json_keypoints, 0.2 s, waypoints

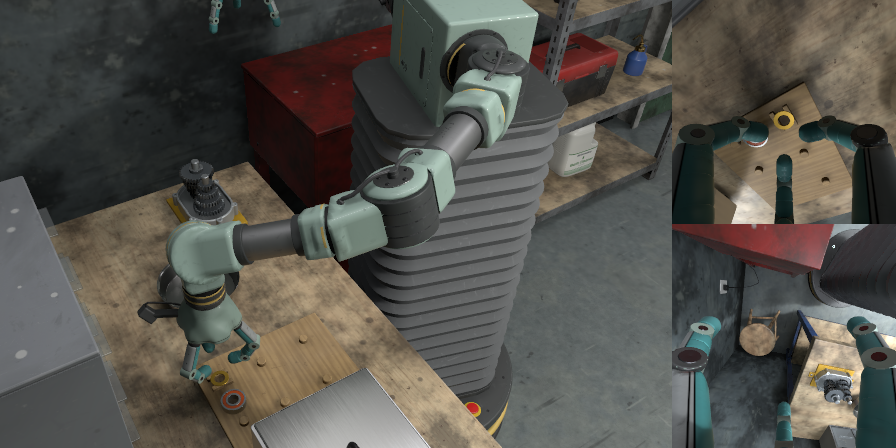R 388 -350 1187, 0 0 -100, 0 100 0, 142, tips 0 -82 147, 71 41 147, -71 41 147. L 569 426 962, 0 0 -100, 29 -96 0, 36, tips 0 26 133, 23 -13 133, -23 -13 133. Base. Camera 565 1104 1812, -20 -73 -65, -97 26 1
{"right": {"points": [387.7, -349.8, 1307.1, 387.6, -430.7, 1187.0, 387.8, -268.6, 1187.2], "thumb": [0.0, -81.8, 146.7], "index": [70.7, 40.8, 146.7], "middle": [-70.7, 40.8, 146.7]}, "left": {"points": [569.4, 425.5, 1082.0, 577.6, 399.3, 961.9, 561.3, 452.8, 962.1], "thumb": [0.0, 25.7, 132.8], "index": [22.7, -13.2, 132.9], "middle": [-22.6, -12.6, 132.9]}, "base": [0.0, 0.0, 0.000]}

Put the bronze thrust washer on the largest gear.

{"right": {"points": [387.7, -349.6, 1307.2, 387.5, -430.4, 1187.0, 387.7, -268.3, 1187.3]}, "left": {"points": [568.8, 426.2, 1065.6, 577.0, 399.9, 945.5, 560.7, 453.6, 945.7], "thumb": [0.0, 25.5, 132.8], "index": [22.9, -13.4, 133.0], "middle": [-22.7, -12.5, 133.0]}, "base": [0.0, -0.1, 0.000]}
